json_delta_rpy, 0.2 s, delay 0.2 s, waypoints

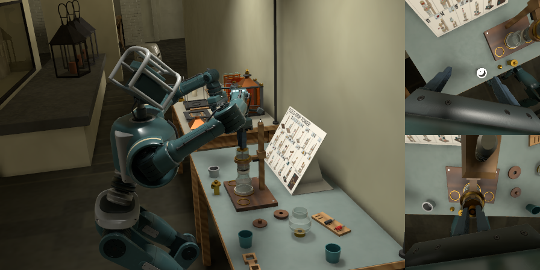R 423 9 242, 3 -1 -100, 27 -96 2, 16. L 400 277 269, 20 -15 -97, -61 -79 0, 92. Base. Camera 49 -1575 897, 12 93 -35, 99 -16 -7

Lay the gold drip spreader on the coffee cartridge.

{"right": {"position": {"x": 0.0, "y": 0.0, "z": -10.0}, "rotation": {"roll": 0.0, "pitch": -0.1, "yaw": 0.0}, "grip": 0.00}, "left": {"position": {"x": 0.3, "y": -0.1, "z": -0.1}}, "base": {"forward": 0.1, "left": -0.1, "turn_left": 0.0}}
